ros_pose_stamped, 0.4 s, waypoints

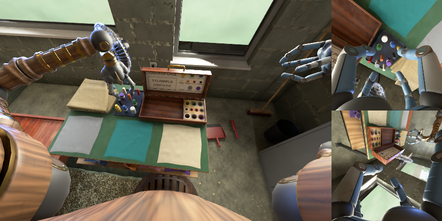R 609 -503 1243, 17 81 -56, 67 33 67, 40, tips 0 -30 179, 146 0 157, 0 30 179, -146 0 157. L 600 297 1058, 0 0 -100, -98 21 0, 92, tips 0 55 179, 56 0 179, 0 -57 179, -57 0 179. Camera 104 2 1629, 53 4 -85, 7 -100 0
right_pose: {position: {x: 0.6086, y: -0.5033, z: 1.2429}, orientation: {x: -0.356, y: -0.809, z: -0.458, w: 0.097}}
right_gripper: {position: 0.0405}
right_thumb: {thumb_x: 0.0000, thumb_y: -0.0301, thumb_z: 0.1789}
right_index: {index_x: 0.1458, index_y: 0.0000, index_z: 0.1575}
right_middle: {middle_x: -0.0003, middle_y: 0.0300, middle_z: 0.1786}
right_ring: {ring_x: -0.1458, ring_y: 0.0000, ring_z: 0.1573}
left_pose: {position: {x: 0.5995, y: 0.2969, z: 1.0576}, orientation: {x: -0.629, y: 0.777, z: 0.000, w: 0.001}}
left_gripper: {position: 0.0920}
left_thumb: {thumb_x: 0.0000, thumb_y: 0.0549, thumb_z: 0.1788}
left_index: {index_x: 0.0563, index_y: 0.0000, index_z: 0.1787}
left_middle: {middle_x: 0.0000, middle_y: -0.0567, middle_z: 0.1787}
left_ring: {ring_x: -0.0567, ring_y: 0.0000, ring_z: 0.1788}

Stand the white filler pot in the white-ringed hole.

right_pose: {position: {x: 0.6088, y: -0.5038, z: 1.2434}, orientation: {x: -0.356, y: -0.809, z: -0.458, w: 0.097}}
right_gripper: {position: 0.0394}
right_index: {index_x: 0.1455, index_y: 0.0000, index_z: 0.1581}
right_middle: {middle_x: -0.0003, middle_y: 0.0298, middle_z: 0.1786}
right_ring: {ring_x: -0.1456, ring_y: 0.0000, ring_z: 0.1575}
left_pose: {position: {x: 0.5866, y: 0.2879, z: 1.0343}, orientation: {x: -0.552, y: 0.834, z: -0.002, w: -0.001}}
left_gripper: {position: 0.0773}
left_thumb: {thumb_x: 0.0000, thumb_y: 0.0467, thumb_z: 0.1788}
left_index: {index_x: 0.0481, index_y: 0.0000, index_z: 0.1787}
left_middle: {middle_x: 0.0000, middle_y: -0.0488, middle_z: 0.1786}
left_ring: {ring_x: -0.0492, ring_y: 0.0000, ring_z: 0.1788}
